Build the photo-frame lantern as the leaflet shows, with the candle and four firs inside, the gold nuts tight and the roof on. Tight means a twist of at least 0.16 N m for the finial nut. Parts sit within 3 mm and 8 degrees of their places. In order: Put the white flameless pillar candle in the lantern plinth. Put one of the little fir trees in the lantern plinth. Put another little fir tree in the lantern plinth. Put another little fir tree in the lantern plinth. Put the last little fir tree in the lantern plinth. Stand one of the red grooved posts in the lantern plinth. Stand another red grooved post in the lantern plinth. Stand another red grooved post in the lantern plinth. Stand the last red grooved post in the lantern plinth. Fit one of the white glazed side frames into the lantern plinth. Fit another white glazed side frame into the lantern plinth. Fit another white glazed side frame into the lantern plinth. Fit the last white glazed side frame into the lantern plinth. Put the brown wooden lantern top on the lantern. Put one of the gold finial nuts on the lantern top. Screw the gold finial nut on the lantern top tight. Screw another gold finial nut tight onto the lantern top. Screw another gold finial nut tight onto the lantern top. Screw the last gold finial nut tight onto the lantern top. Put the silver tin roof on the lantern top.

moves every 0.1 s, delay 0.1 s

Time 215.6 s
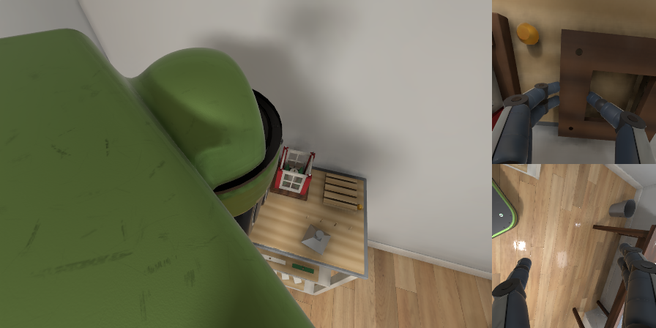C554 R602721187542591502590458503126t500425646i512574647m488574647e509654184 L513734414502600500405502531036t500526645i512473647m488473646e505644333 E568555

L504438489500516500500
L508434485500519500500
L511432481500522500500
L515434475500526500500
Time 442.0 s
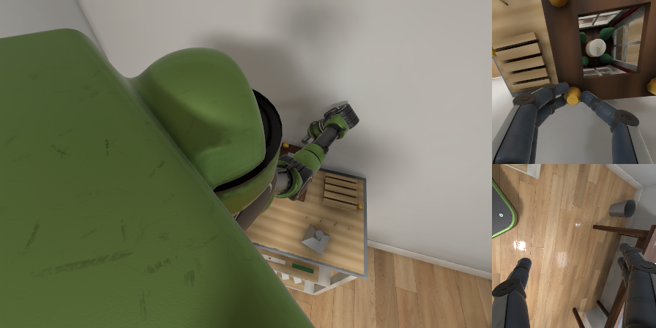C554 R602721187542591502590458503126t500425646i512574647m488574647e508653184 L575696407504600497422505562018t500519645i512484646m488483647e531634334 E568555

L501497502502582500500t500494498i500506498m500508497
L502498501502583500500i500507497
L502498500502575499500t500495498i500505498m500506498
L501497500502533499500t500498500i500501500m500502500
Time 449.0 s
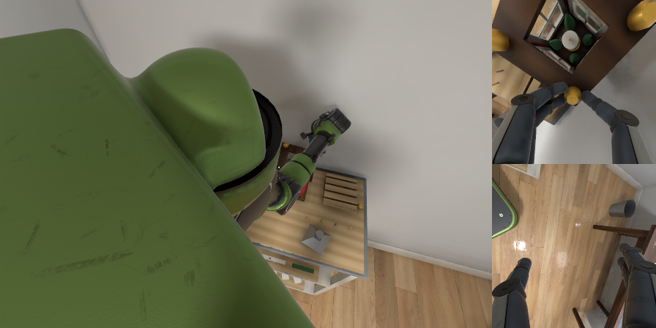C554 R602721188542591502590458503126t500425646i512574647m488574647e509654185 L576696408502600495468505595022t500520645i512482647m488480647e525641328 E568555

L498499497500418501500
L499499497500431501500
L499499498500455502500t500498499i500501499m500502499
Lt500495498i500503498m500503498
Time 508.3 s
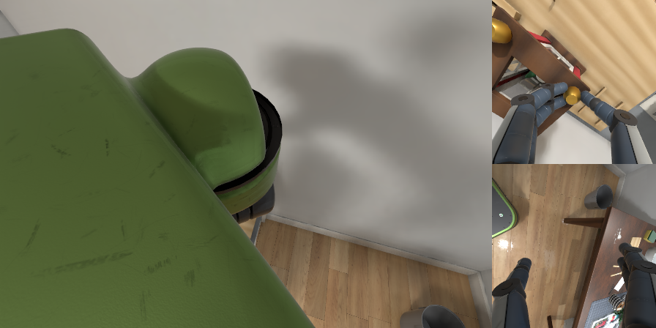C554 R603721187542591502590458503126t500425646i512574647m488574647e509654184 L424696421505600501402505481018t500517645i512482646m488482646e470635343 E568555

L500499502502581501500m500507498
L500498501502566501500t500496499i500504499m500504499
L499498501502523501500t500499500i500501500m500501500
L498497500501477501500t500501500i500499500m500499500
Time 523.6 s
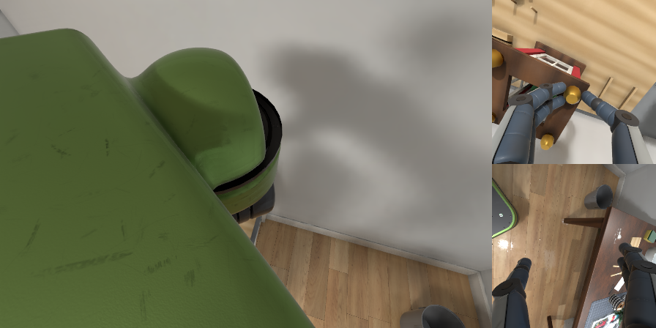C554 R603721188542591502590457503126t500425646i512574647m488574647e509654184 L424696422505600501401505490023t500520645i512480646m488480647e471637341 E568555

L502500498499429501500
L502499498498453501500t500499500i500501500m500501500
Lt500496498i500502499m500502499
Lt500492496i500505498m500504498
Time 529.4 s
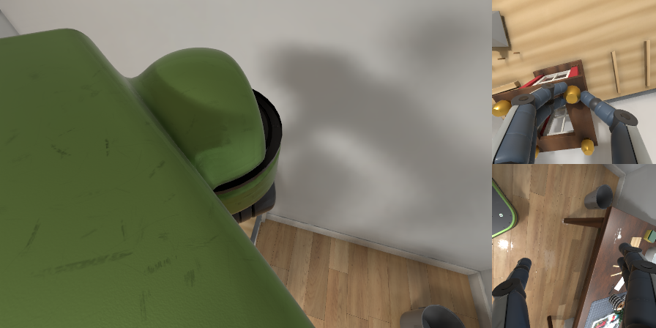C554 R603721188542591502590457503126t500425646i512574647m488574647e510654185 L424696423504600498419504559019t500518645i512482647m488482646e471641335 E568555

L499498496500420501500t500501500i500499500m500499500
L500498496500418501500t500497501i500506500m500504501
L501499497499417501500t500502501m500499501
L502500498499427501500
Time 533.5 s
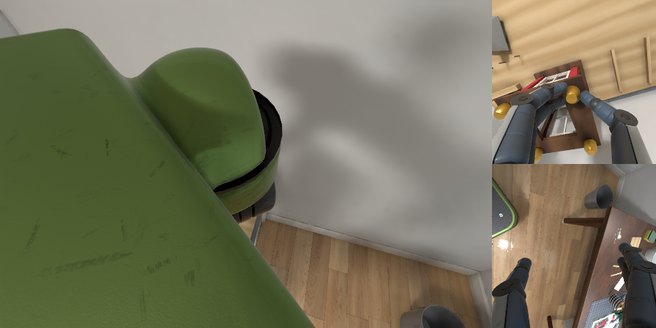C554 R603721188543590502590457503126t500425646i512574647m488574647e510654185 L424696423503600497425504566019t500518645i512482646m488481646e471642334 E568555

L499498497500422501500t500501500i500499500m500499500
L499498496500419501500
L500499496499418501500t500496500i500505500m500505500
L501500497499418501500
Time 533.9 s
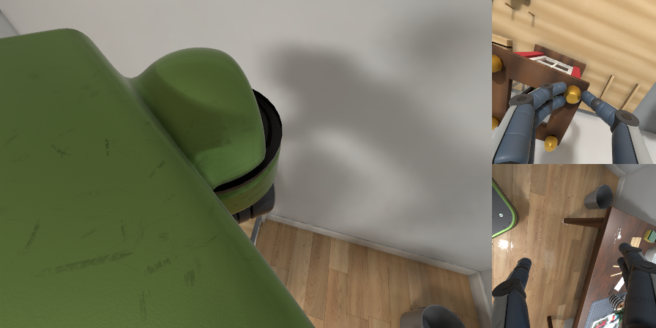C554 R603721188542591502590457503126t500425646i512574647m488574647e509654184 L424696422505600501400505497022t500519645i512480647m488480646e470636342 E568555

L502500497499433501500t500501500
L502499498498458501500t500499500i500502500m500500499
L500498497499495501500t500495498i500503498m500502499
L498496496499532500500t500491497i500504498m500504498
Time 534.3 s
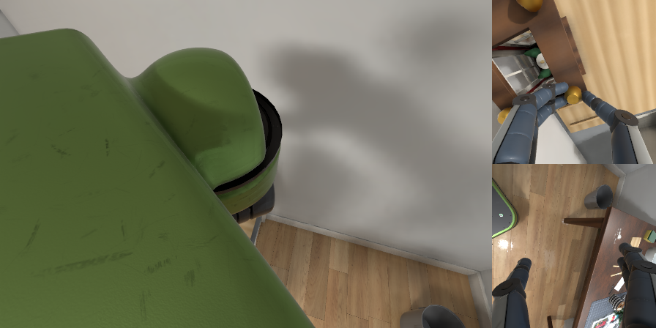C554 R603721187543591502590457503126t500425646i512574647m488574647e510654184 L425697422502600504430504429019t500520646i512483647m488483647e467625353 E568555

L497496497500559500500t500490496i500505497m500506498
L497496499500574500500t500492497i500507498
L497497500500580501500t500494498i500506498
L498497502500582501500t500493498i500507498
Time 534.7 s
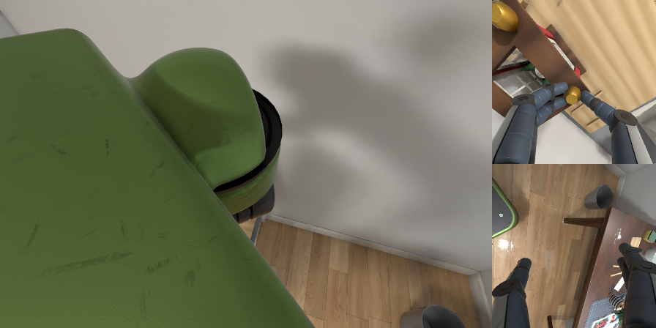C554 R603721187542591502590457503126t500425646i512574647m488574647e510654184 L424696421504600502406505466017t500517645i512482646m488483646e469633346 E568555

L499497502501582501500
L500498501502581501500
L500498501502554502500t500496499i500503499m500503499
L499498500502509502500t500500499i500499500m500499500
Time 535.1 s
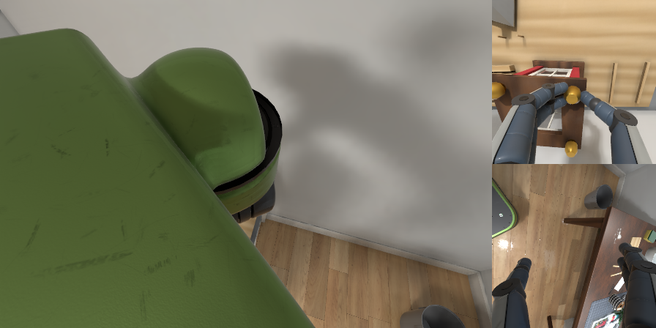C554 R603721187542591502590457503126t500425646i512574647m488574647e510654184 L424696422505600497414506551017t500517645i512483646m488483646e471641336 E568555

L498497499501464501500t500501500
L498497498501436500500t500503500i500498500m500498500
L498498497501424500500t500501500i500499500m500500499
L499498496500420501500t500502500i500498500m500499500
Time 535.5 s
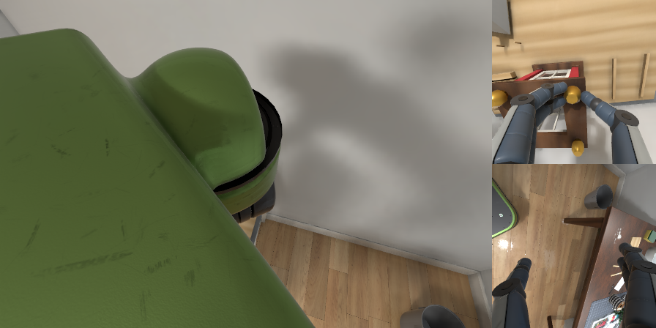C554 R603721188542591502590457503126t500425646i512574647m488574647e509654185 L424696422504600498409505542021t500519645i512481647m488481647e471640336 E568555

L500499496500418501500t500496501i500505500m500504501
L501499497499418501500t500497501m500504501
L502500498499429501500t500496500m500505500
L502499498498453501500t500498499i500501499m500502499
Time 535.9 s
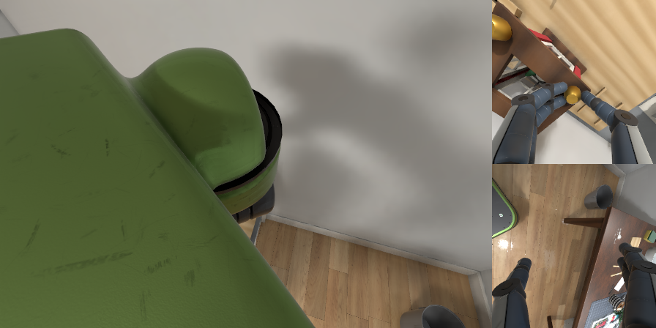C554 R603721188542591502590457503126t500425646i512574647m488574647e509654184 L424696422504600503409505458019t500518646i512482647m488482647e469632347 E568555

Lt500494497i500503498m500503498
Lt500491496i500506497m500505497
Lt500492497i500505498m500505498
Lt500494498i500504499m500503499
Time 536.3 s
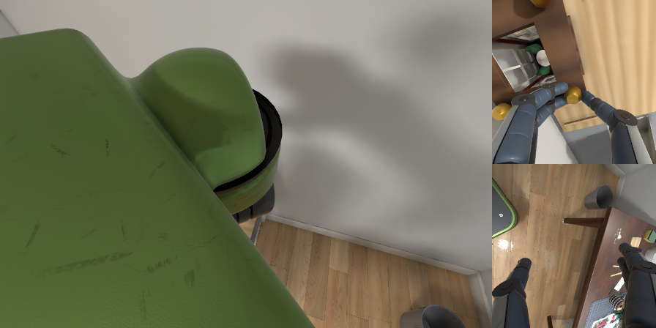C554 R603721187543590502590457503126t500425646i512574647m488574647e510654184 L425696422502600503433503425018t500518645i512483646m488483646e466624354 E568555

Lt500495498
hold
L500498498500503500500t500493498i500505499m500505499
L499498498500522500500t500492497i500506498
L498497497500545500500m500505498
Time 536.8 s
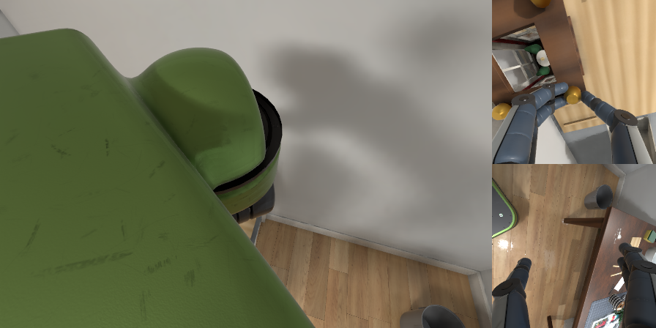C554 R603721187543590502590457503126t500425646i512574647m488574647e510654184 L425696421502600503433503426017t500518645i512483647m488483646e466624354 E568555

L497496498500565500500t500495498i500505498m500503499
L497496499500576500500t500494498
L498497501501580501500t500493498i500506498m500505498
L498497501501582501500i500507498m500506498
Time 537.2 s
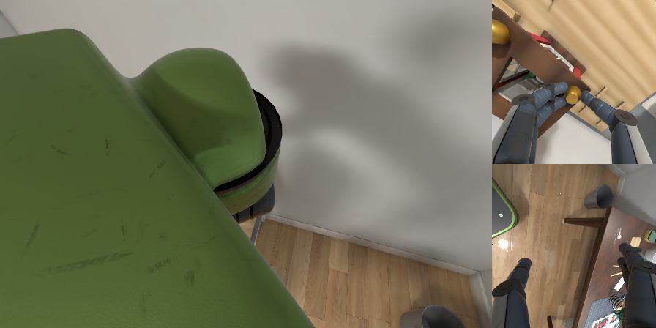C554 R603721187542591502590458503126t500425646i512574647m488574647e510654184 L424696422505600500402505483017t500517645i512482647m488483647e470633345 E568555

L500498501501581501500
L500499501502577501500t500494498i500506498m500505498
L500498501502541501500t500497499i500502499m500502499
L498498500502495501500t500500499i500499500m500499500
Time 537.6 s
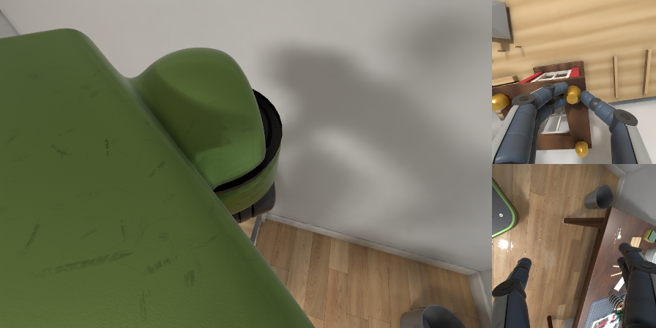C554 R603721187542591502590457503126t500425646i512574647m488574647e510654184 L424696422504600496423505563017t500517645i512483647m488483646e471641335 E568555

L498497499501453501500t500502500i500498500m500498500
L498498497501431500500t500501500i500500499m500501500
L498498496500422501500t500501500i500499500m500499500
L499498495500419501500t500500501i500502500m500502500
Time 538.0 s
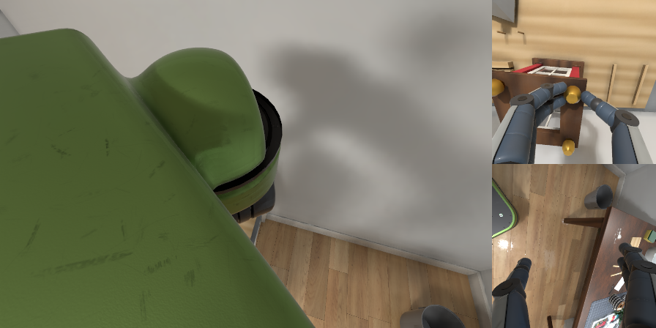C554 R603721188542591502590457503126t500425646i512574647m488574647e509654184 L424696422505600499404505527020t500519645i512481646m488481647e471640337 E568555

L500499496499417501500t500501501i500504501m500501500
L501500498499418501500i500505500m500501500
L501500498499435501500t500499500i500501500m500501500
L501499498t500495498i500502498m500504499
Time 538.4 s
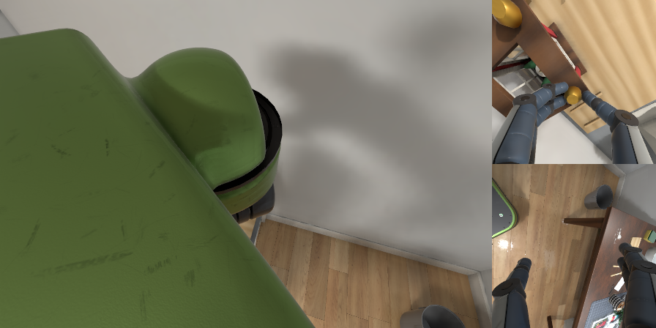C554 R603721188542591502590458503126t500425646i512574647m488574647e509654184 L424697422504600503418505443021t500520646i512483647m488481647e468630348 E568555

L500498496499499501500t500491497i500504498m500506498
L498496496499535500500t500493497
L497496497499561500500t500494498
L497496499500575500500i500506498
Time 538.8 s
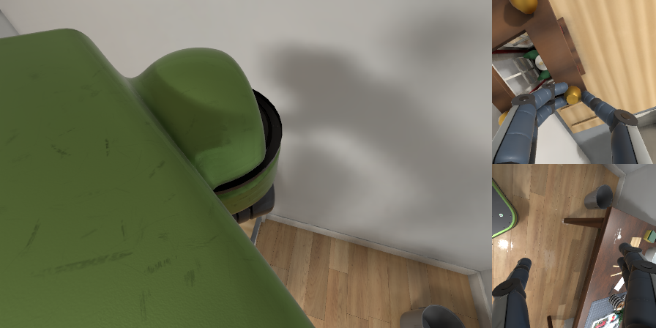C554 R603721187543590502590457503126t500425646i512574647m488574647e510654184 L424697421503600503419504442017t500517645i512482647m488483646e468627351 E568555

L497496500500580501500m500505498
L498497502501582501500t500494498i500508497m500506498
L499498501501581501500t500493498m500507498
L501499500502580501500
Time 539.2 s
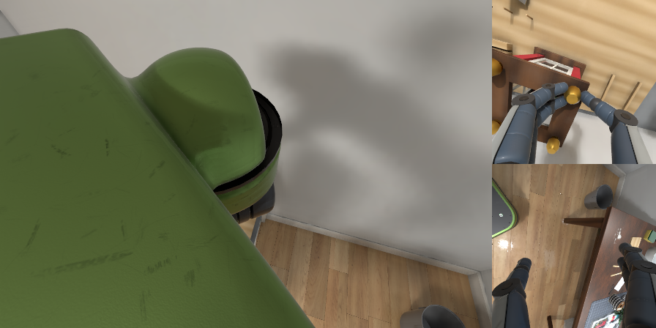C554 R603721187542591502590458503126t500425646i512574647m488574647e509654184 L424696422505600498403505523017t500517645i512483646m488483646e471638340 E568555

L501499500502564502500m500506498
L501499499502541502500
L500499499502520501500
L500499499
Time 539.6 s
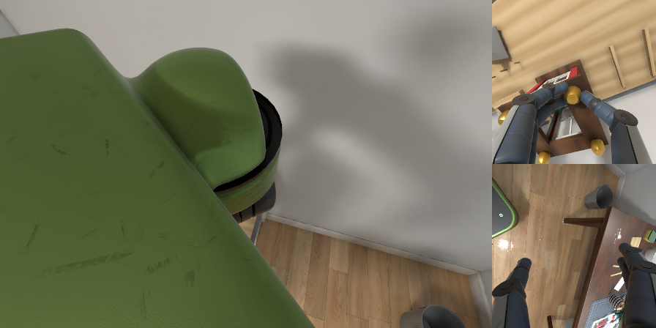C554 R603721188543590502590457503126t500425646i512574647m488574647e510654184 L425696422502600497436504577017t500518645i512483646m488484646e471643332 E568555

Lt500495499i500504499m500503499
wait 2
Lt500495498m500504499
hold
L500500499
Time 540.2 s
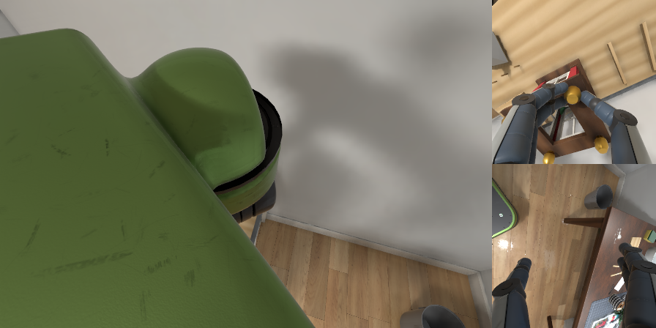C554 R603721188542591502590457503126t500425646i512574647m488574647e509654184 L424696423502600498439503579017t500518645i512483646m488483646e471643332 E568555

L500501499
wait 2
Lm500505498
Lt500497499i500502499m500502499
Lt500501500i500499500m500499500
Lt500502500i500498500m500498500
Lt500503500i500497500m500497500
Lt500504500i500496500m500496500
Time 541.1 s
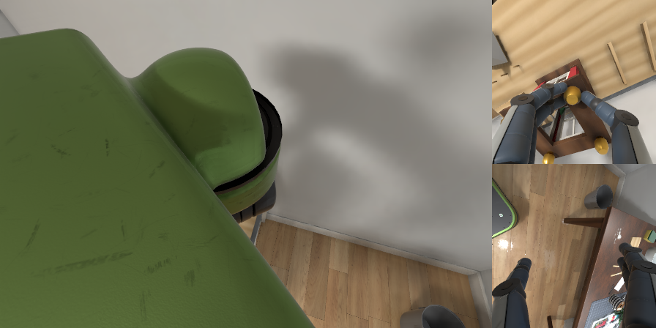C554 R603721188543591502590457503126t500425646i512574647m488574647e509654184 L424697423502600498439503579020t500519645i512481647m488482646e471643332 E568555

Lt500507500i500493500m500493500
hold
hold
hold
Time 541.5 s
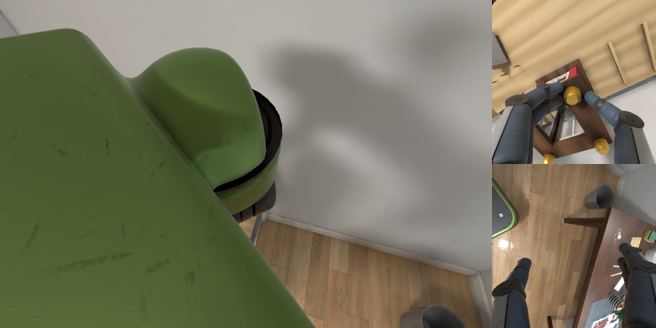C554 R603721188542591502590457503126t500425646i512574647m488574647e510654184 L424697423502600498439503579033t500525645i512475647m488476646e471643332 E568555

Lt500501500
L499498499500487500500
L498498499500468500500
L497497498500451500500
L498498498500441500500
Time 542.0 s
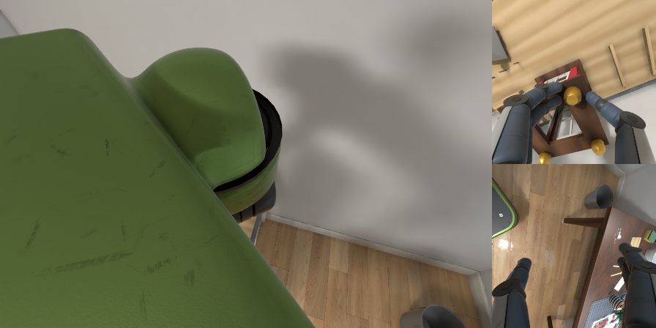C554 R603721188543590502590457503126t500425646i512574647m488574647e510654184 L424697422503600498431503572035t500527645i512474647m488474646e471643332 E568555

L499498497500436500500
L500499497500435501500
L501498497500434501500
L501498497500435501500
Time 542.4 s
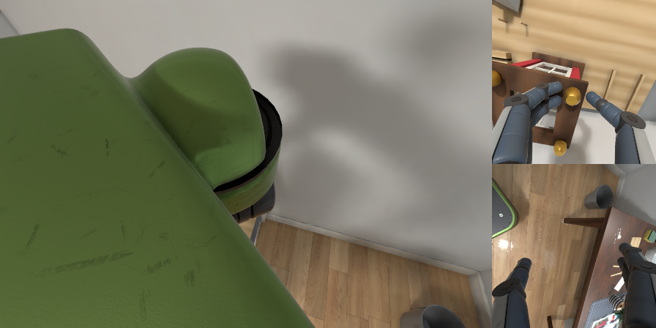C554 R603721188542591502590457503126t500425646i512574647m488574647e509654184 L424697422505600500401505515035t500527645i512474647m488474646e471639339 E568555

L501498497499434501500
L502499499499435501500i500501500
L502499499499447500500t500496500i500505500m500504500
L501499499499466500500
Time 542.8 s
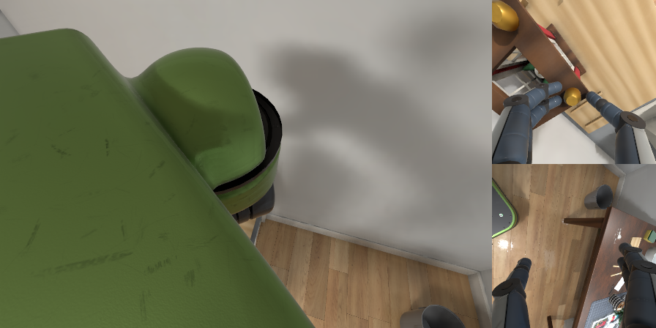C554 R603721188542591502590457503126t500425646i512574647m488574647e509654184 L425697421503600503415504447035t500527645i512474647m488474646e468630349 E568555

Li500505500m500504500
Lt500496500i500505500m500504500
Lt500496500i500505500m500504500
Li500505500m500504500
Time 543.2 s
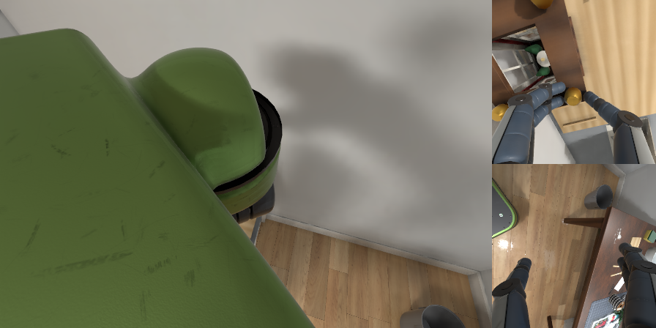C554 R603721187543591502590457503126t500425646i512574647m488574647e510654184 L425697421502600503435503424026t500523645i512479647m488479646e466624354 E568555

Lt500496500i500505500m500504500
Lt500496500i500505500m500504500
L499499498500512500500t500501500i500505500m500499500
L498498497500530500500t500497499i500503499m500503499
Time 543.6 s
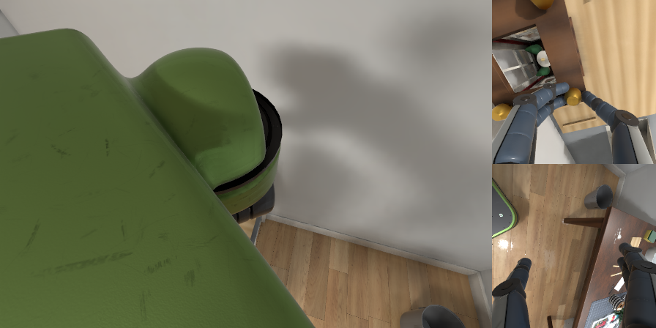C554 R603721187542591502590457503126t500425646i512574647m488574647e510654184 L425697421502600502435503424019t500519645i512484647m488482647e466623354 E568555

L498498497501546500500t500491497i500506497m500507498
L497498498501556501500t500489496i500508496m500508497
L497498499501560501500t500489496i500510496m500509497
L497498500500561501500t500489496i500510496m500510497
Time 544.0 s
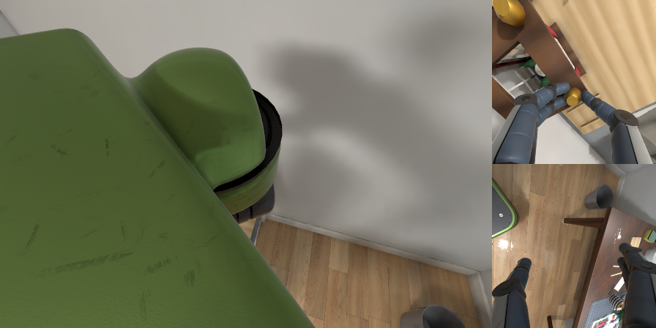C554 R603721187542591502590458503126t500425646i512574647m488574647e510654184 L424697421504600502411504455016t500518645i512485647m488483646e469631347 E568555

L498498500500561501500t500488495i500511496m500511496
L499499500500561501500
L500499500501549501500
L500499500501532501500
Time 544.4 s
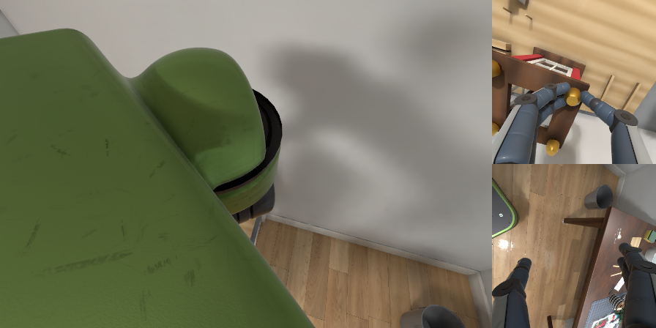C554 R603721187542591502590457503126t500425646i512574647m488574647e509654184 L424697422504600499402504519015t500517644i512486646m488483646e471639339 E568555

hold
hold
hold
hold
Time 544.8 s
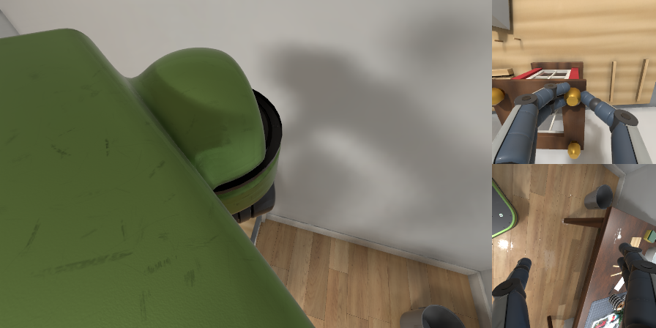C554 R603721188543591502590457503126t500425646i512574647m488574647e510654184 L424697422503600498411503545015t500517644i512486646m488483646e472641335 E568555

L500499500500509500500t500485494i500513495m500513495
L500499500500519500500t500480491i500517493m500517494
L500499500500527500500t500480490i500518492m500518493
L500499500501529500500
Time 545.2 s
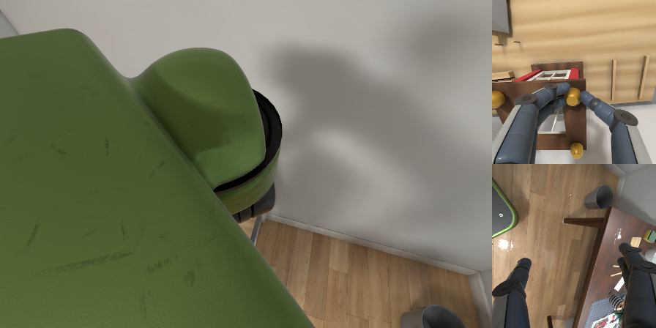C554 R603721188543591502590457503126t500425646i512574647m488574647e510654184 L424697422503600498415503552015t500517644i512486646m488483646e472642335 E568555

L500499500501522500500
L501499499501513500500
hold
hold
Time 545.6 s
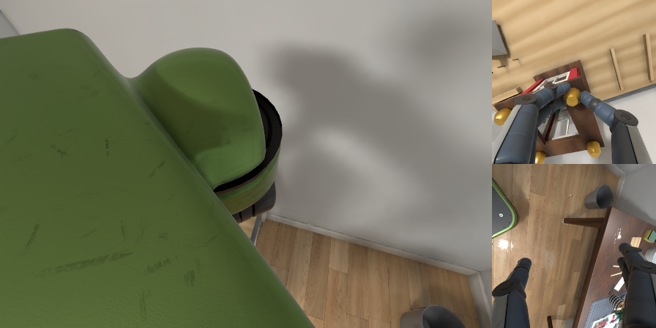C554 R603721188543590502590457503126t500425646i512574647m488574647e510654184 L424697422502600498431503572014t500516644i512486646m488483646e471643332 E568555

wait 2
Lt500490496i500509497m500509497
Lt500499500i500501500m500501500
Lt500501500i500498500m500498500
L500499500t500502500i500497500m500497500
Lt500503500i500496500m500496500
Lt500507500i500490500m500493500
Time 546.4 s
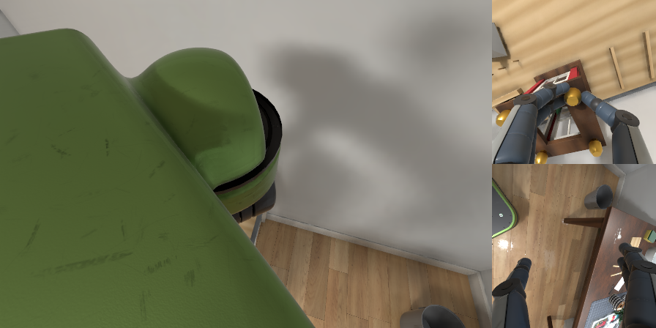C554 R603721188543590502590457503126t500425646i512574647m488574647e510654185 L424697422502600498432503573019t500519645i512484646m488481646e471643332 E568555

L500499499t500508501i500489500
Lt500505501
Li500496500
Lt500501500i500499500
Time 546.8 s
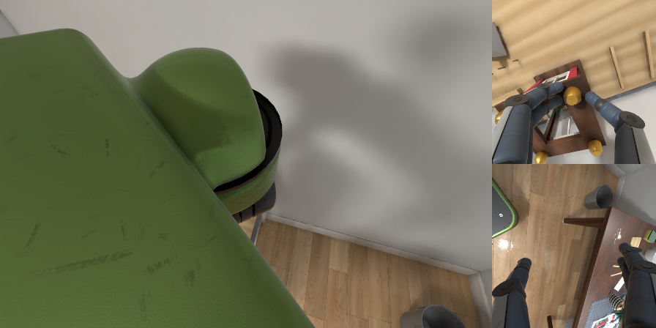C554 R603721188542591502590457503126t500425646i512574647m488574647e509654184 L424697422502600498432503573034t500526645i512474646m488475646e471643332 E568555

L499498498500490500500i500501500
L499498499500473500500
L499498499500455500500
L499498499500444500500
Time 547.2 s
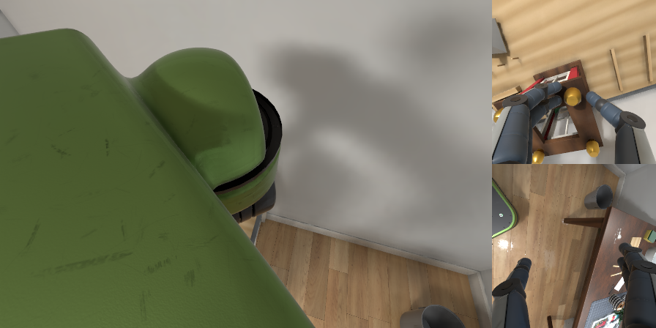C554 R603721188543591502590457503126t500425646i512574647m488574647e510654184 L424697422503600498426503567036t500527645i512473646m488474646e471643333 E568555

L499498498500440500500
L500498497500439501500
L501498497500438501500
L501498496500438501500
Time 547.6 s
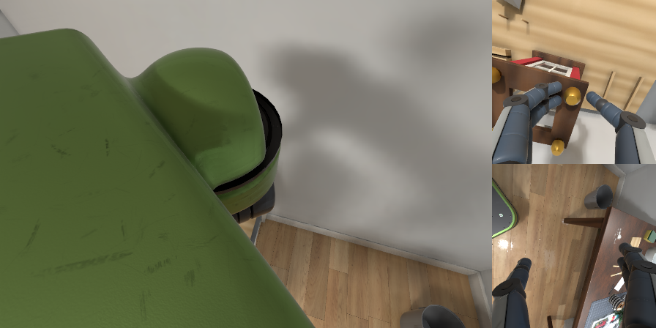C554 R603721188542591502590457503126t500425646i512574647m488574647e509654184 L424697422504600500401504512036t500527645i512474646m488474646e471638339 E568555

L501498497499438501500
L502499499499438500500
L502499500499448500500t500496500i500505500m500505500
L501499499499466500500
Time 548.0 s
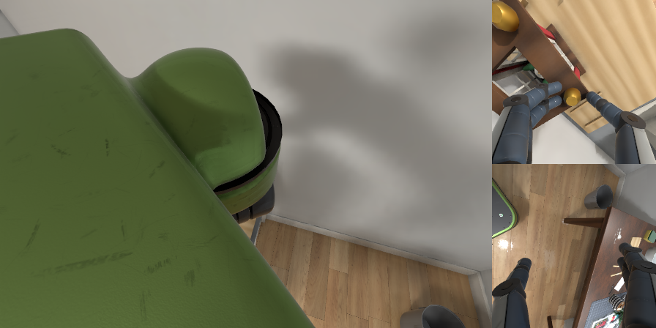C554 R603721188542591502590457503126t500425646i512574647m488574647e509654184 L425697421503600503415504447036t500527645i512474646m488474646e468630349 E568555

Lt500496500
Lt500496500i500505500m500505500
L500499498t500496500i500505500m500504500
Lt500496500i500505500m500504500
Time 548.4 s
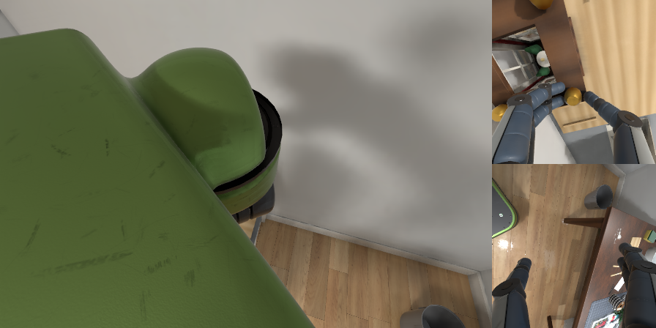C554 R603721187543591502590457503126t500425646i512574647m488574647e510654184 L425697421502600502434503425026t500523645i512479646m488479646e466624354 E568555

Lt500496500i500505500m500505500
Lt500496500i500505500m500499500
Lt500501500i500505500m500499500
Lt500497499i500503499m500504499
Lt500488495i500509496m500511496
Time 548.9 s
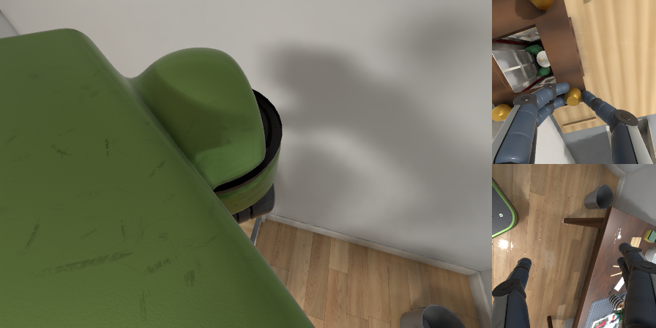C554 R603721187542591502590457503126t500425646i512574647m488574647e510654184 L425697421502600502434503425017t500518645i512485647m488482647e466623354 E568555

Lt500486495i500510496m500513496
L499499499500505500500t500484494i500511496m500513496
L499498498501514500500t500484493i500511495m500513495
L499498498501523500500
L499499499501529501500t500484493i500513495m500514495
L499498499500526501500t500485494i500511496m500514495
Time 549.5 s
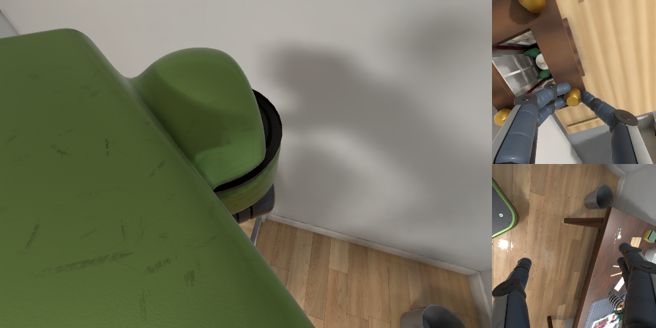C554 R603721187542591502590457503126t500425646i512574647m488574647e510654184 L425697421503600503426504432015t500517644i512486646m488483646e467626352 E568555

L499498499500518501500
hold
hold
hold
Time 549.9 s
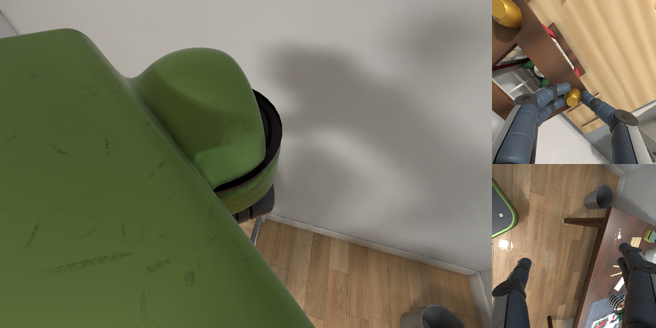C554 R603721187542591502590457503126t500425646i512574647m488574647e509654184 L425697421503600502413503451015t500517644i512486646m488483646e469630348 E568555

Lt500483493i500513495m500516494
Lt500481491i500514494m500517493
Lt500479490i500516493m500519492
hold
